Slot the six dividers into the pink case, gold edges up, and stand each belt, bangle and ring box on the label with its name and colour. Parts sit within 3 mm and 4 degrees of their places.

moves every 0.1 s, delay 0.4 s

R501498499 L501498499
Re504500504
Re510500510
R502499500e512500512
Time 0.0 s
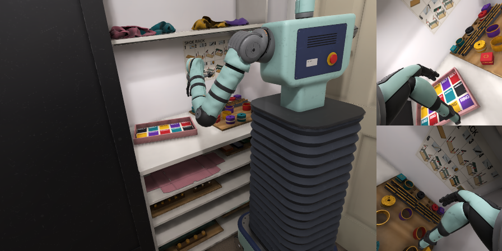C523 R574569612500600500464500593080t513490603i518589604m503590605e622573551 L499589552500600500536500407081t513510603i518411604m503410605e512587470

Re508500507 L502498500
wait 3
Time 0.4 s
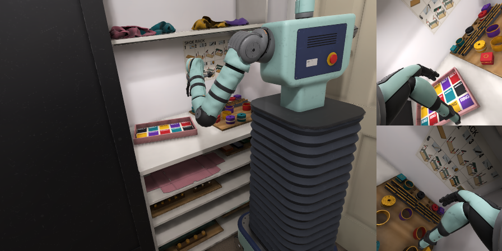C523 R574569611500600500465500594080t513490603i518589604m503590605e625573554 L499589552500600500536500407081t513510603i518411604m503410605e511587470

B499501503
B497505515
B493511531
B489517546
B487521557
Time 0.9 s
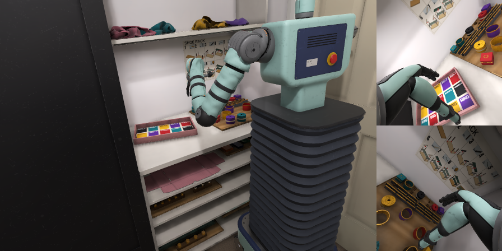C523 R574569611500600500464500593080t513490603i518589604m503590605e625573554 L499589552500600500536500407081t513510603i518411604m503410605e511587470

B485523563
B485523565
B486521561
B488518552
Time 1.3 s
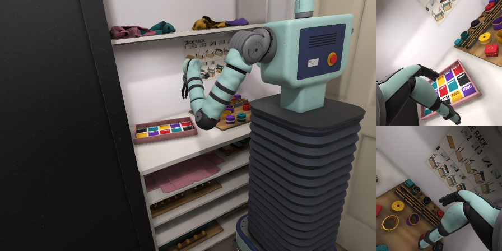C523 R557569602500600499454500589080t513490603i518589604m503590605e611573549 L489589535500600500546500411081t513510603i518411604m503410605e509587450

B491514539
B495508523
B498503509
B500500506
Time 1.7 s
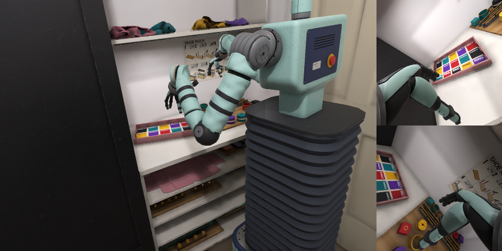C523 R527568578500600500438500579080t513490603i518589604m503590605e592573539 L474589500501600500562500422081t513510603i518411604m503410605e511587423

B500500514
B500501524
B500501533
B500501541
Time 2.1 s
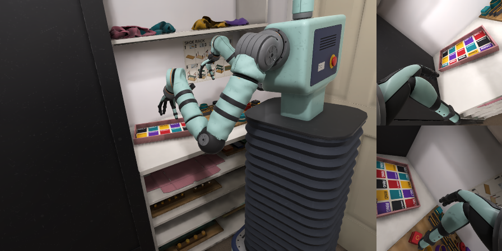C523 R520569571500600500433500574080t513490603i518589604m503590605e588573536 L471589489500600500567500426081t513510603i518411604m503410605e512587417

B501502548
B501502555
B500502562
B500503567
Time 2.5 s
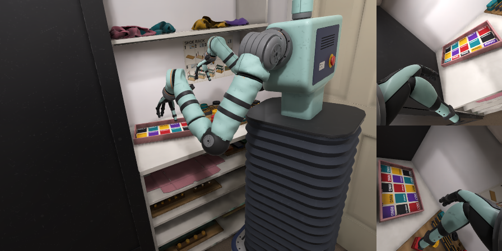C523 R511569564500600500427500569080t513490603i518589604m503590605e581573534 L469589478500600500573500432081t513510603i518411604m503410605e517587408

B501503571
B500503574
B500503577
B500503579
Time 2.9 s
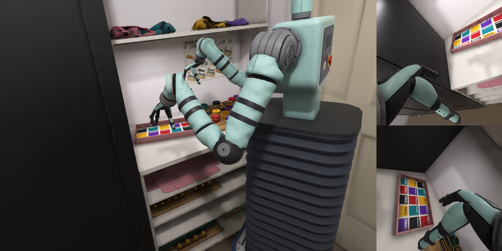C523 R493569546500600500416500554080t513490603i518589604m503590605e567573529 L468589454500600500584500446081t513510603i518411604m503410605e528587393

B500503579
B501503578
B501502577
B500502575
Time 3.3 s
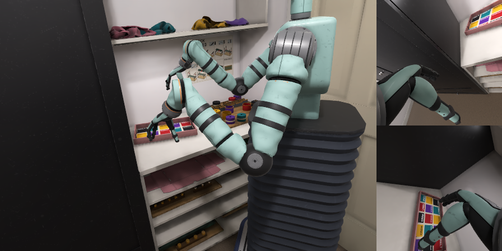C523 R476569518500600500406500533080t513490603i518589604m503590605e551573519 L473589422500600500594500467081t513510603i518411604m503410605e546587377

B500503571
B500503566
B500502560
B500502554
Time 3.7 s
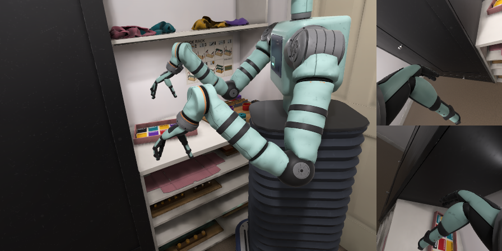C523 R465569486500600500400500510080t513490603i518589604m503590605e538573505 L485589393500600500600500491081t513510603i518411604m503410605e567587367

B501502547
B501501540
B500501531
B500501523
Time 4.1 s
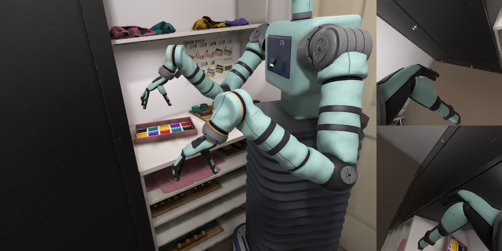C523 R463569458500600500401500490080t513490603i518589604m503590605e531573492 L501589371500600501599500511081t513510603i518411604m503410605e585587362

B500501514
B500500506
hold
hold
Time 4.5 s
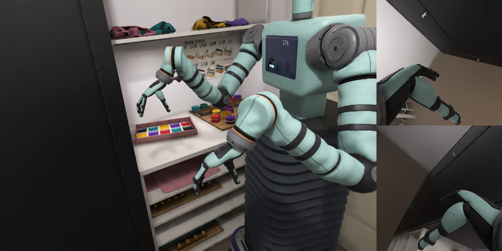C523 R464569443500600500402500478080t513490603i518589604m503590605e527573485 L512589360500600500597500522081t513510603i518411604m503410605e595587361

hold
R501504501e492504510 L501504501e504499489
R501512500e483511520 L501512500e507500477
R500520501e479516523 L501520500e507503473
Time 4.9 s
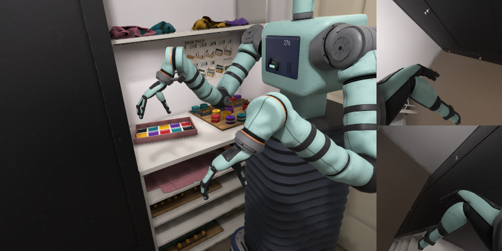C523 R464569440500600500403500476080t513490603i518589604m503590605e527573484 L514589358500600500597500524081t513510603i518411604m503410605e596587361

R500524501e479518524 L500524501e507504474
R500524502e480516523 L500523502e506503476
R500520502e481513519 L501519502e504502478
R501516501e479509519 L501517501e502499477
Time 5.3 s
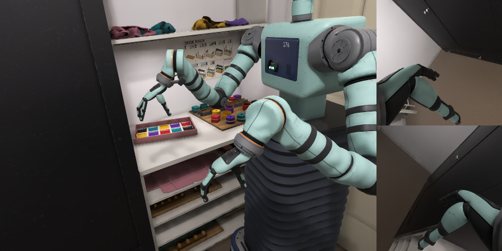C523 R464573440500600500403500477080t513490603i518589604m503590605e521577491 L514593358500600500597500524081t513510603i518411604m503410605e599587353

R502512501e481509514 L501512501e500495475
R502504502e489509503 L501504501e498488476
Le499487485
hold
